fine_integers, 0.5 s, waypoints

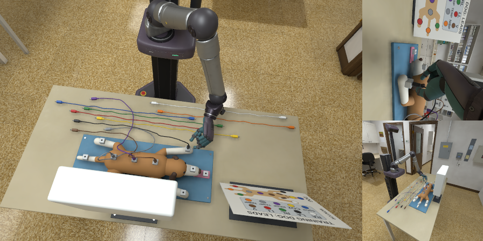R 546 230 98, 44 -68 -59, 86 50 7, 12, tips 15 27 124, 15 66 125, 7 44 73, -10 40 66, -21 39 58. Base. Camera 920 159 1079, -44 0 -90, -12 99 5
54600,22979,9758,11559,19262,-5050,1225,1499,2748,12442,1515,6590,12547,656,4357,7313,-987,4000,6575,-2123,3873,5843,0,0,0

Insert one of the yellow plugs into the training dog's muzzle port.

51235,28652,13299,13151,20291,-3960,1183,1518,2757,12444,1549,6616,12589,662,4389,7325,-993,3975,6635,-2141,3873,5922,-1,6,0
